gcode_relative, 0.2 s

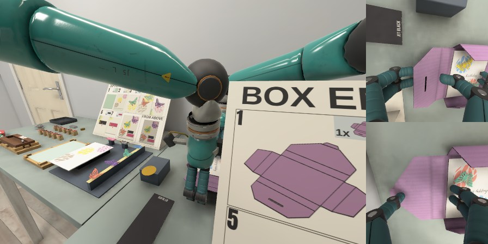R 621 -198 20, -2 2 -100, -90 43 2, 90, tips 0 -54 146, 12 53 147, -12 53 147. L 435 -78 31, 17 -7 -98, 89 -42 18, 44, tips 0 31 129, 12 -30 131, -12 -30 131. Base. Camera 200 -9 263, 95 -9 -30, -10 -100 0

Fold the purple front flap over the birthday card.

T1 G91 G1 X0.0 Y0.0 Z0.0 A0.0 B0.0 C0.0 S89.4
T2 G91 G1 X8.5 Y-3.9 Z19.3 A-0.3 B-0.5 C0.0 S43.8
